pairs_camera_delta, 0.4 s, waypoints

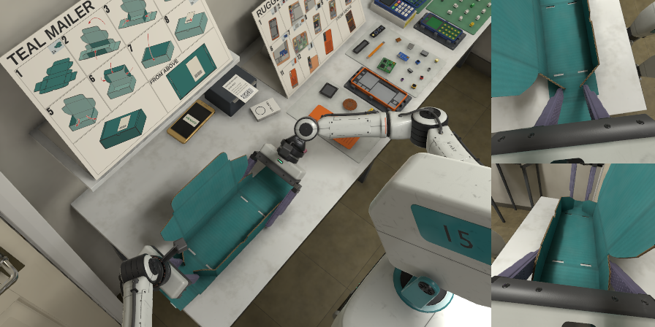R 15 116 1372, -56 80 21, -74 -59 32, 125. L -151 271 1272, 25 20 95, 74 59 -32, 48. Base. Camera 2100, 0 -48 -88

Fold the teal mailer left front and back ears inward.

R: position x=+0 y=+1 z=+2 rotation rx=+0.1 ry=+0.0 rz=-0.1 grip=-4 | L: position x=+0 y=+0 z=+0 rotation rx=+0.1 ry=+0.0 rz=+0.0 grip=-11 | base forward=+0 left=+0 turn_left=+0.0
